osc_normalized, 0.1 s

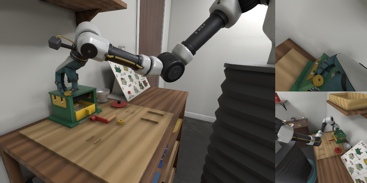R 528 -493 153, 0 -1 -100, 53 -85 1, 34, tips 15 22 125, 24 71 125, 6 72 126, -10 40 66, -22 39 60. Base. Camera 572 45 303, -53 -79 -29, -83 55 2

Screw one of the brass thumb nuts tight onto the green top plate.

[0.002, 0.000, 0.000, -0.002, 0.003, -0.004, 0.33, -0.003, 0.020, 0.001, 0.000, -0.018, -0.001, 0.000, -0.022, 0.000, 0.000, 0.000, 0.000, 0.000, 0.000, 0.000, 0.000, 0.000, 0.000]
